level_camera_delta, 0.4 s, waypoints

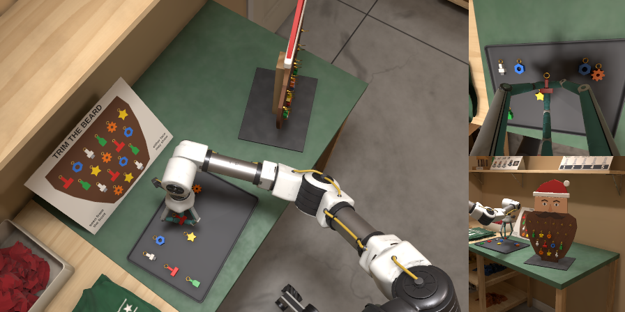R -213 1354 344, -12 99 -12, 86 16 48, 11, tips 0 -10 198, 8 4 198, -14 9 199. Base. Camera 1415, -3 93 38, 100 3 0

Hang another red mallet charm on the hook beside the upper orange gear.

R666488526492490554489t500508498i489495496m514492495 B500500500
